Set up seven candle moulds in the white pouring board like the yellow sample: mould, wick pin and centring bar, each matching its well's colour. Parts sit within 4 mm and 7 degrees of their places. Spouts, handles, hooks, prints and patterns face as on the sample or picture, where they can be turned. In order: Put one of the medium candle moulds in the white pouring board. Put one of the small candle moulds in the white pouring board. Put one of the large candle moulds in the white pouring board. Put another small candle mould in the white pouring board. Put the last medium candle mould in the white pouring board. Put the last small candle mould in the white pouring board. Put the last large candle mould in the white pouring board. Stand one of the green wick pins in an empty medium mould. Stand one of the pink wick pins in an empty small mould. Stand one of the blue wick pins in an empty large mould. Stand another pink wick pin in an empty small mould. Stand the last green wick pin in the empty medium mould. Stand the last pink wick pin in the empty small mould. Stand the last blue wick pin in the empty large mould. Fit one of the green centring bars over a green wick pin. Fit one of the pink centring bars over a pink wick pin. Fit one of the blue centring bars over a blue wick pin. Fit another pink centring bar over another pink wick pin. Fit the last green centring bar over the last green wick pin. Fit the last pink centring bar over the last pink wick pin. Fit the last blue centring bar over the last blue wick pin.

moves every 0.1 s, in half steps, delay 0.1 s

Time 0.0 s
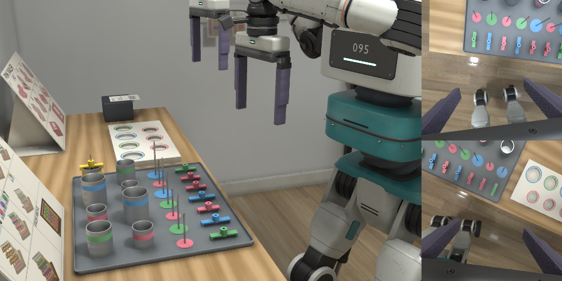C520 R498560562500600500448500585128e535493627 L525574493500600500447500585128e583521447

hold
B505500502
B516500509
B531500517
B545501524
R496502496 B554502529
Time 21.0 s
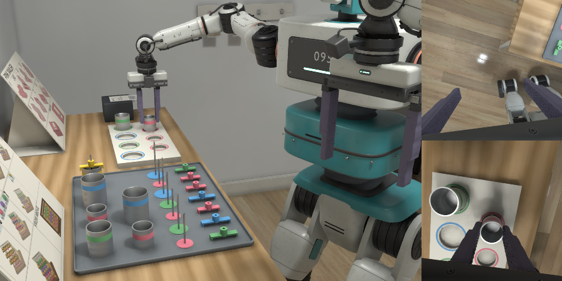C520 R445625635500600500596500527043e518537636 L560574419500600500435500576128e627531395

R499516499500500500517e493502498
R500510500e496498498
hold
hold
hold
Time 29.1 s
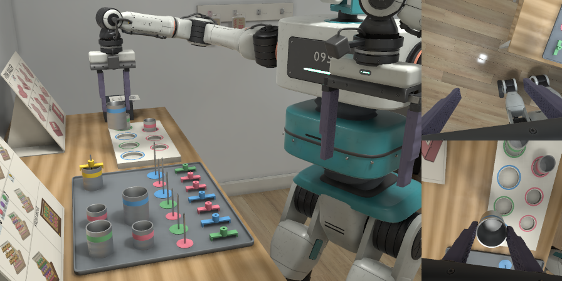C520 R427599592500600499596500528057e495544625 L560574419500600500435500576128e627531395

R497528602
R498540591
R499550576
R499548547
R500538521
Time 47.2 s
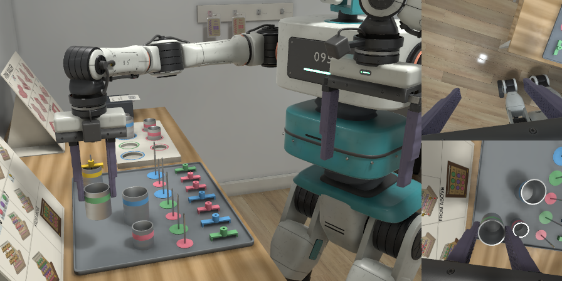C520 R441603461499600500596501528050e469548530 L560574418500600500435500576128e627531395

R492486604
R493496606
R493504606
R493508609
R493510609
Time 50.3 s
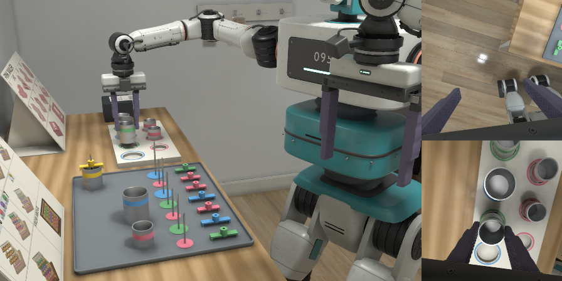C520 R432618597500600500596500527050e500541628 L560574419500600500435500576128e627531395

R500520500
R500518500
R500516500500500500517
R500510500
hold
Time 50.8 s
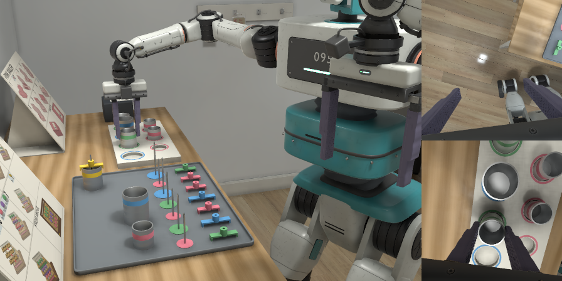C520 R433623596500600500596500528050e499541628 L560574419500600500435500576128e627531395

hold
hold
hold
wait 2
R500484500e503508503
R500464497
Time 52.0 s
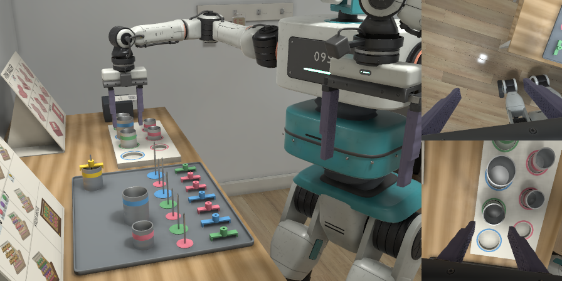C520 R435610585500600500596500527067e497543627 L560574419500600500435500576128e627531395

R524482398
R523490396
R523496394
R526498394
R526498394
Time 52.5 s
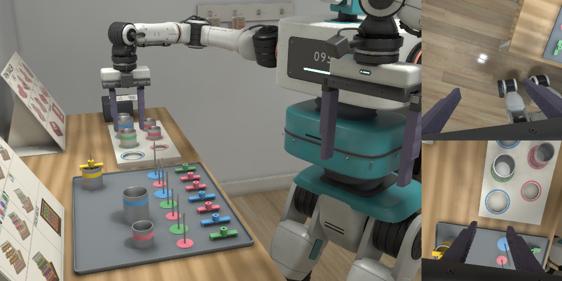C520 R441606557500600500596500527060e483548616 L560574419500600500435500576128e627531395

R524496395
R524496395e449514428
R524498395e453510424
R524496395e458510420
R524498395e461508412
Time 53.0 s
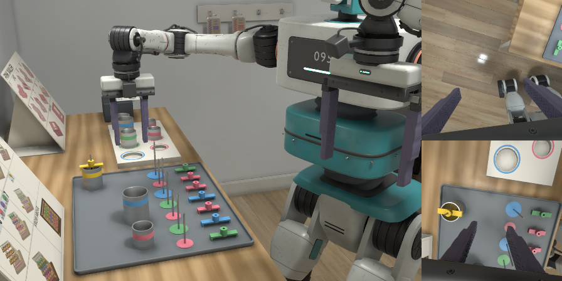C520 R448605528500600501596500527060e470552595 L560574419500600500435500576128e627531395

R524498395
R524496395
R524496395
R524498395
R524498395
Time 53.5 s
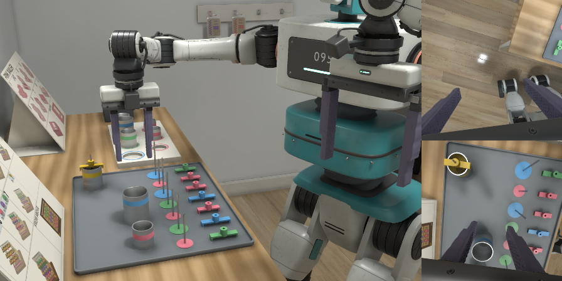C520 R454604499500600501596500527060e462553569 L560574419500600500435500576128e626531395

R524498395
R523504396
R524514398
R524524401
R519540413
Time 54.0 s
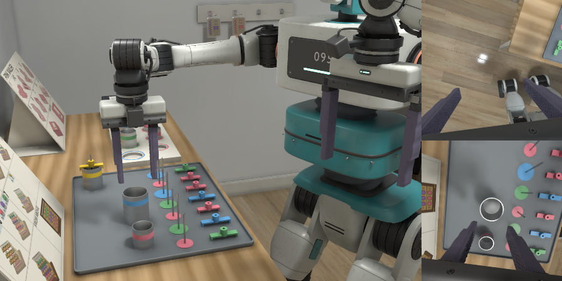C520 R459605474500600501596499527060e464553546 L560574419500600500435500576128e626531395

R515554433
R508552461
R502542485
R500522497
hold
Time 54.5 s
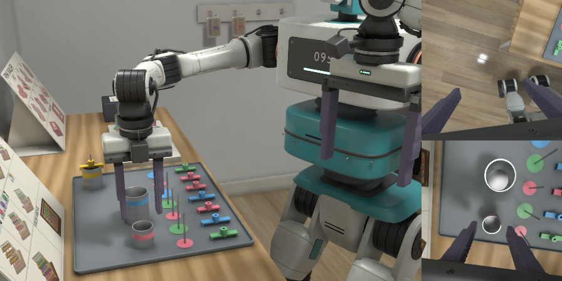C520 R463618458500600501596500527060e469558532 L560574419500600500435500576128e627531395

hold
hold
hold
R500512500
R500524500
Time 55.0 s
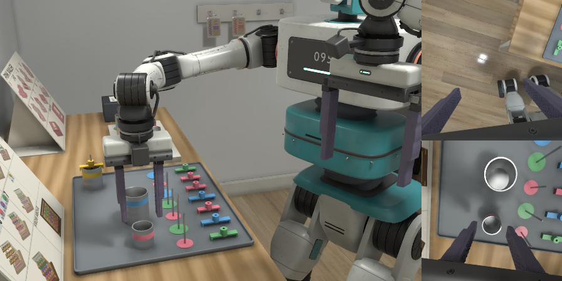C520 R463619458500600500596500527060e469558533 L560574419500600500435500576128e627531395

R499536501
R499540499
R500536500
R500524500
hold
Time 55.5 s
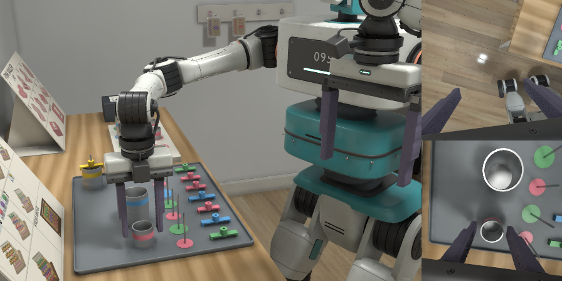C520 R463627458500600500596500527060e469562533 L560574419500600500435500576128e627531395

R500502500
R500500500500500500474
hold
hold
hold
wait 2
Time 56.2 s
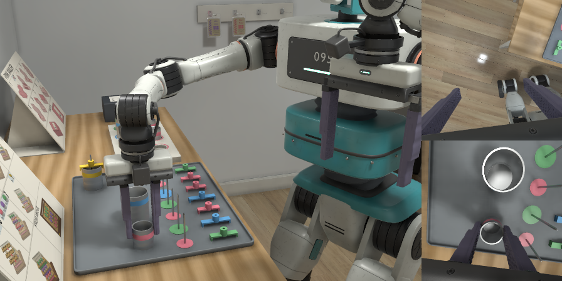C520 R463628459500600500596500527043e469562533 L560574419500600500435500576128e627531395

hold
hold
R500482500
R500462500
R500432500
R501410501
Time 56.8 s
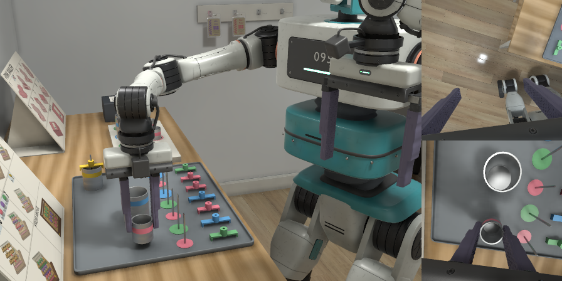C520 R462620459500600500596500527043e469559533 L560574419500600500435500576128e627531395

R499406511
R499414525
R496430555e480464550
R496448582e473464581
R495466602e476468599
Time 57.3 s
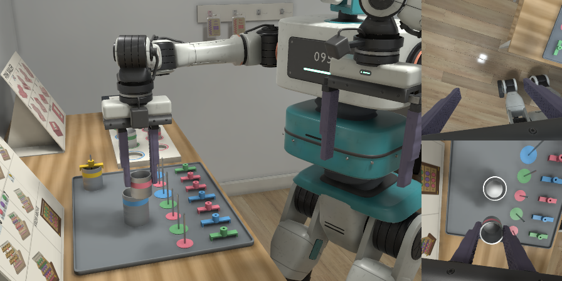C520 R462599470499600500596501527043e464548543 L560574418500600500435500576128e627531395

R494482610e481474608 Le501496501
R494492613
R495496614
R495502614
R494502613
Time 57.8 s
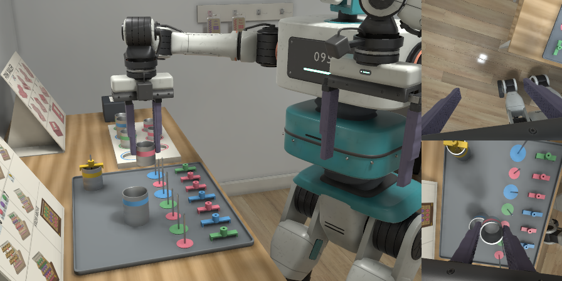C520 R461596500499600499596501527043e463546573 L560574419500600500435500576128e627531395

R495502614
R495502614
R494502613
R494500613
R494500613
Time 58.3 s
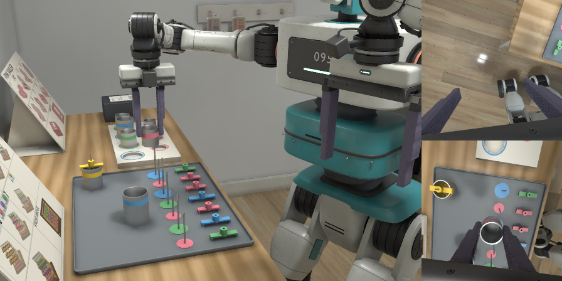C520 R460596531500600500596500528043e474547603 L560574419500600500435500576128e627531395

R495500612
R495500612
R493500611
R493502611
R494506613
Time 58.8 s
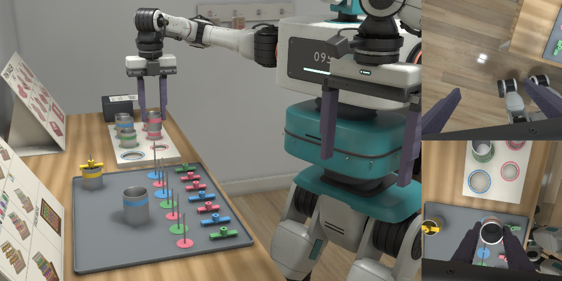C520 R459597561500600499596500528043e495546625 L560574419500600500435500576128e627531395

R495512612
R494522607e578502542
R495538596e572500532
R496556579e557496521
R497572551e536500513
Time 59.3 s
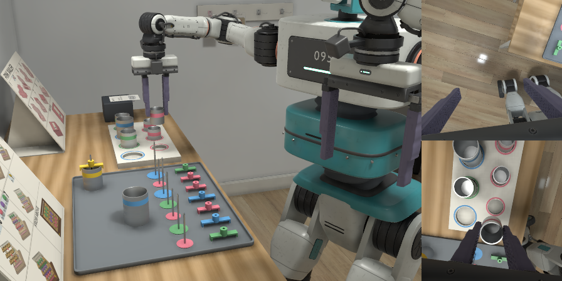C520 R458604587500600500596500527043e513545635 L560574419500600500435500576128e627531395

R497580524
R498568507
R500546500
R500522497
hold
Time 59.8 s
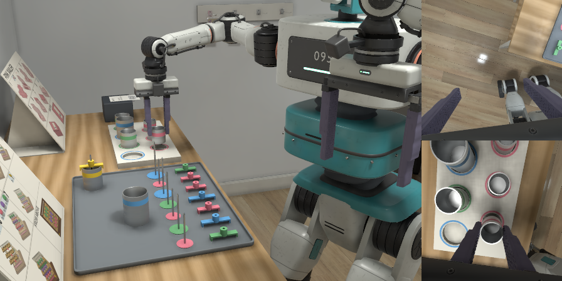C520 R458621592500600500596500527043e517544636 L560574419500600500435500576128e627531395

hold
R500498500
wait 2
R500510503
R500520503
R501522501
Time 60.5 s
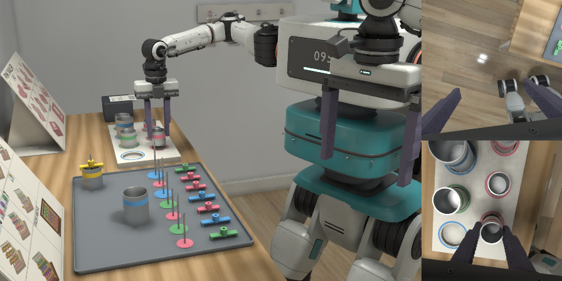C520 R458623592500600500596500527043e517544636 L560574419500600500435500576128e627531395

R500520500
R500518500
R500516500500500500517
R500510500
hold
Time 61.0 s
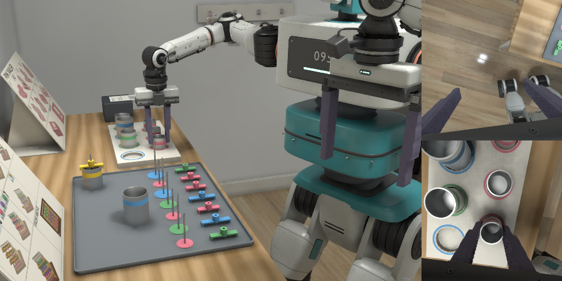C520 R458627592500600500596500527046e516544636 L560574419500600500435500576128e627531395

hold
hold
hold
R500484500500500500514
R502464496e508506503
R500446479
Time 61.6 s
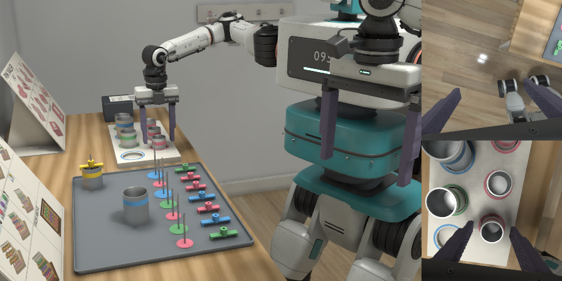C520 R458624592500600500596500527074e517544636 L560574419500600500435500576128e627531395

R499434457
R498438432
R499452412
R500466401
R500476395
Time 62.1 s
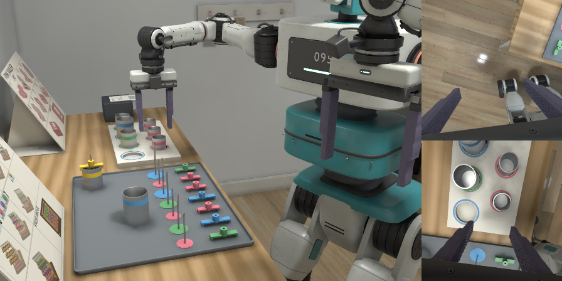C520 R457610575500600500596500527074e508545633 L560574419500600500435500576128e627531395

R500484392
R499486391
R499488391
R500490392
R500488392e431500417 Le500498500
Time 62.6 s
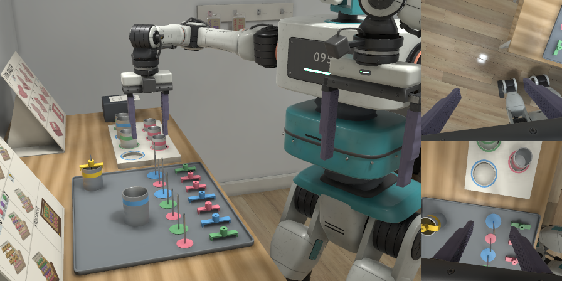C520 R457606546500600501596500527074e485547617 L560574419500600500435500576128e627531395

R499488391e438496410
R499488391e444498405
R500490392e453500405
R497490392e461498403
R499492391e470496401 Le500502500
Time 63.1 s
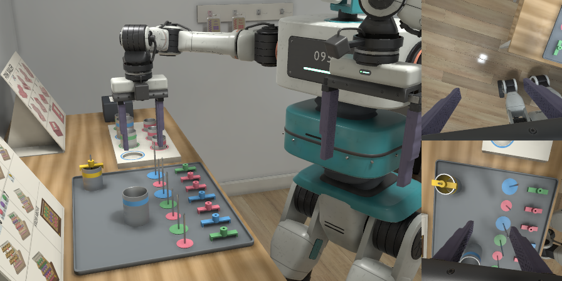C520 R456602513500600501596499527074e466547586 L560574419500600500435500576128e627530395

R499498391e477496397
R499506394
R499522404
R501536421
R498540450
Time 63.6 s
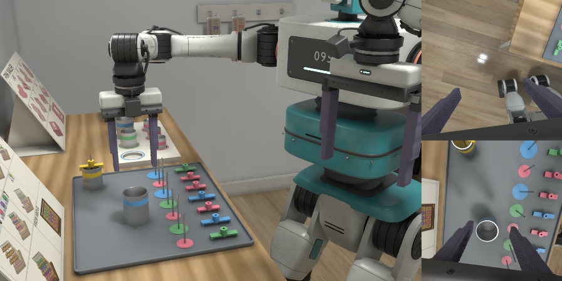C520 R456606487501600501596499527074e462548560 L560574418500600500435500576128e627531395

R498536477
R499522496
hold
hold
R500500500
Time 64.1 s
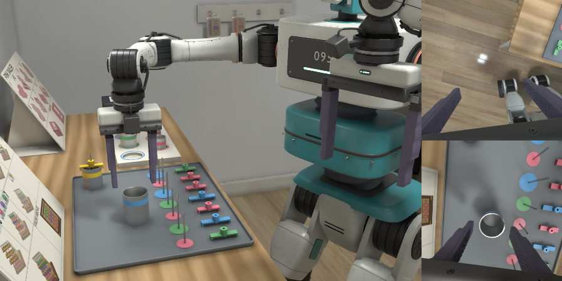C520 R455611484500600500596500527074e462550558 L560574419500600500435500576128e627531395

R500502500
R500512500
R501524501
R501536501
R500540500
R500534500
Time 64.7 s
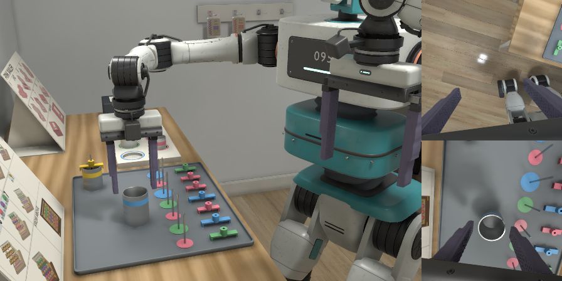C520 R455617484500600500596500527074e462553558 L560574419500600500435500576128e627531395

R500522500
R500510500
hold
hold
R500500500500500500474
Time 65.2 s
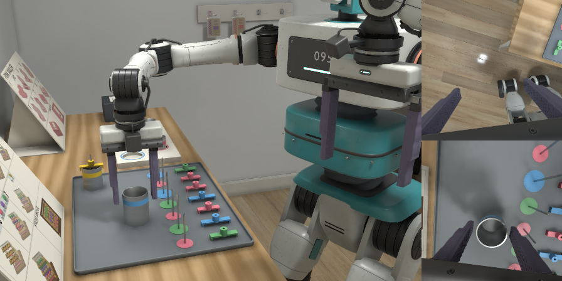C520 R455621484500600500596500527074e462554558 L560574419500600500435500576128e627531395

hold
hold
hold
hold
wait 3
R500484500
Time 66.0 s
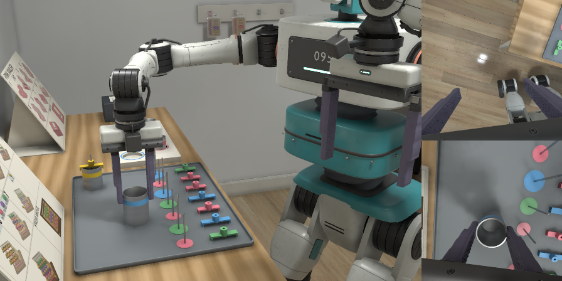C520 R455621484500600500596500527057e462554558 L560574419500600500435500576128e627531395

R498470507
R494464529
R489466556
R483470583
R480476601
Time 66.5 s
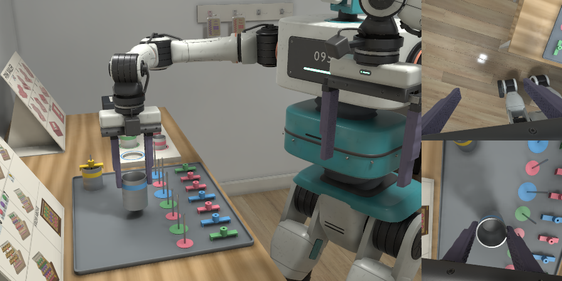C520 R454614492500600500596500528057e462551565 L560574418500600500435500576128e627531395

R480482607
R479486608
R479490608
R479490608
R480490609
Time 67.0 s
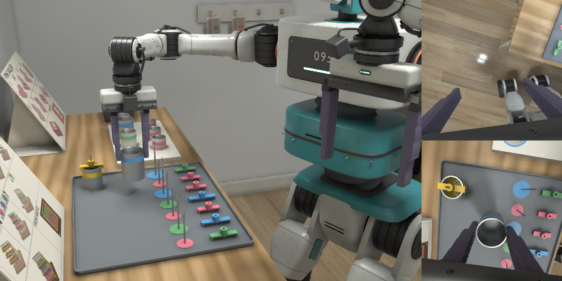C520 R448609525500600500596500527057e470549596 L560574419500600500435500576128e627531395

R480490609
R479490608
R477490606
R479494608
R480500607
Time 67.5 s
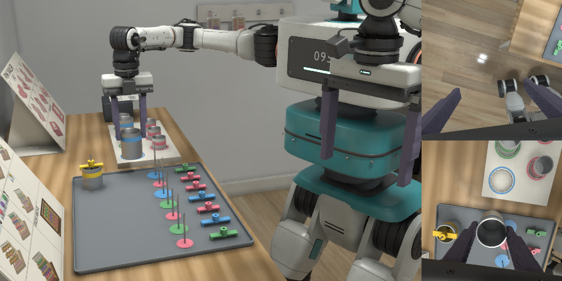C520 R443607554500600500596500527057e484547616 L560574419500600500435500576128e627531395

R480510601
R483520588e542498538
R488528559e527500524
R493530531e514502512
R497518511
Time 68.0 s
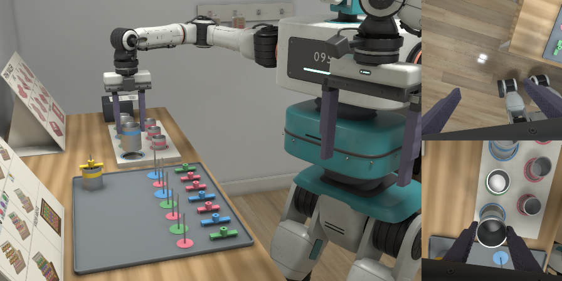C520 R439613574500600500596500527057e494546625 L560574419500600500435500576128e627531395

hold
hold
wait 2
R501510501
R501520504
R501524504
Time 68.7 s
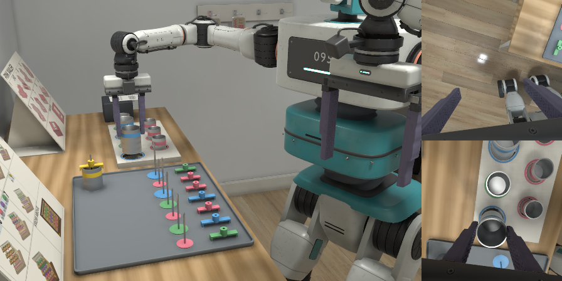C520 R439614574500600500596500527057e494546625 L560574419500600500435500576128e627531395

R500520500
R500518500
R500516500500500500517
R500510500
hold
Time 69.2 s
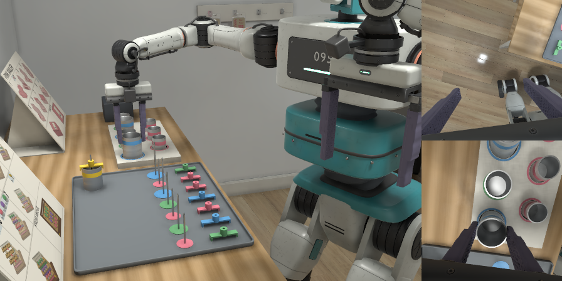C520 R439620575500600500596500527057e494546625 L560574419500600500435500576128e627531395

hold
hold
hold
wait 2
R501484499
R502464496
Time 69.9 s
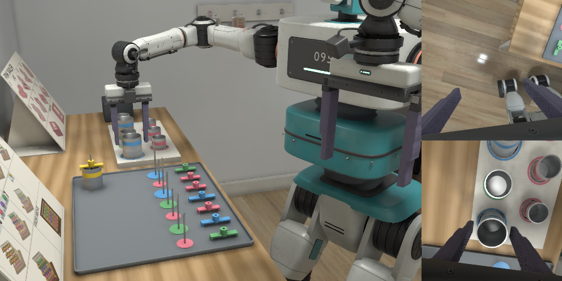C520 R439620575500600500596500527074e494546625 L560574419500600500435500576128e627531395

R510446481
R518440460
R530448435
R540462416500500500460
R545476403500500500460
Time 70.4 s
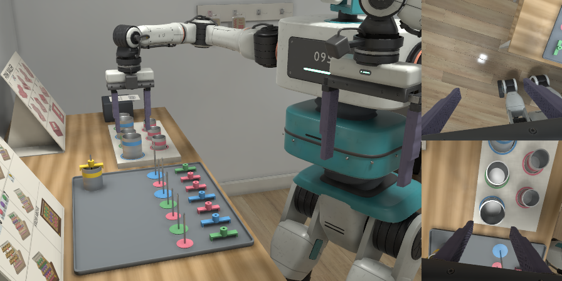C520 R444607564500600500596500527074e490546621 L560574419500600500435500576128e627531395

R545486400499500499460
R546494399
R546500399499500499460e448500439 Le500500500
R548502401500500500477
R546500399
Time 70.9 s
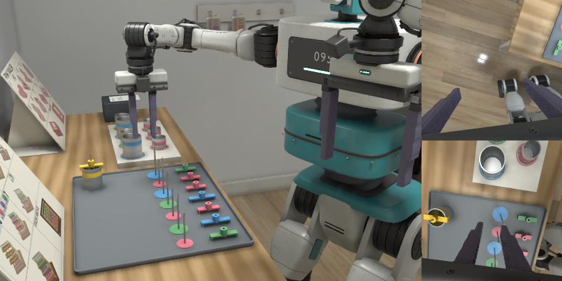C520 R456604537500600501596500527024e475547606 L560574419500600500435500576128e627531395

R548502401
R546504402
R543506405
R540508413
R530512435e484498437
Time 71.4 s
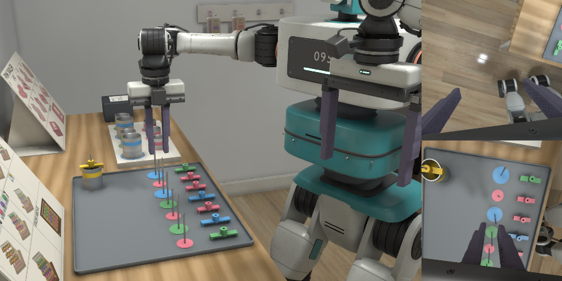C520 R467605512500600501596500527024e466548586 L560574419500600500435500576128e627531395

R518514460
R508508482
R503504495
hold
hold
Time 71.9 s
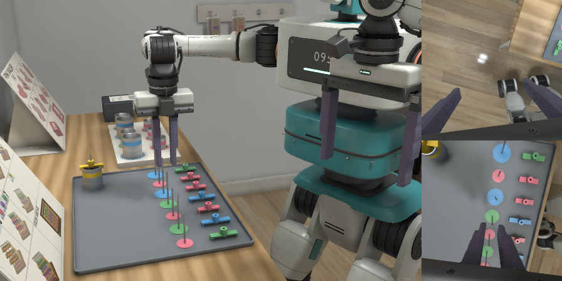C520 R472607502500600500596500527024e463548576 L560574419500600500435500576128e627531395

R501512501
R501524501
R500536500
R500542500
R500536500
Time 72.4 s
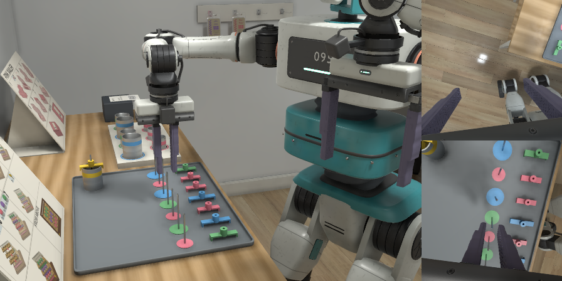C520 R472614502500600501596500527024e463551576 L560574419500600500435500576128e627531395

R500524500
hold
R500502500
R500500500
R500500500499500499476
hold
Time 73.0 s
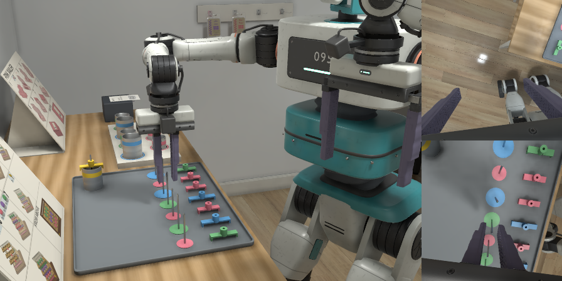C520 R472617502500600500596500527024e464552577 L560574419500600500435500576128e627531395

R500500500500500500500
hold
hold
hold
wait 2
R500484500
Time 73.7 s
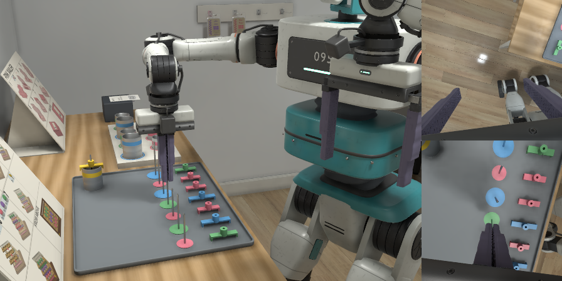C520 R472617502500600500596500527002e464552577 L560574419500600500435500576128e627531395

R500464500
R500438500
R500418500
R499402501
R497400508
